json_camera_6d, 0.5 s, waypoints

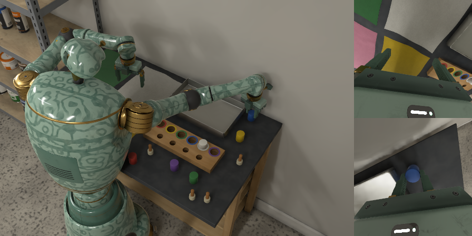R 354 -24 1849, 8 60 80, 70 53 -47, 35. L -218 -172 1831, 0 67 75, 94 26 -24, 110. Base. Camera 1413, 0 -66 -75
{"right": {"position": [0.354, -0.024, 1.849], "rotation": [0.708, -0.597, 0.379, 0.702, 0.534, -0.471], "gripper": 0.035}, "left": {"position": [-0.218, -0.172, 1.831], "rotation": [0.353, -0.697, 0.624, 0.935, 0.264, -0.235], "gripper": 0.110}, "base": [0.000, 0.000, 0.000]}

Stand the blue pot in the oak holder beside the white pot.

{"right": {"position": [0.344, -0.052, 1.806], "rotation": [0.701, -0.603, 0.379, 0.708, 0.526, -0.472], "gripper": 0.027}, "left": {"position": [-0.218, -0.172, 1.831], "rotation": [0.353, -0.698, 0.623, 0.935, 0.263, -0.236], "gripper": 0.110}, "base": [0.000, 0.000, 0.000]}
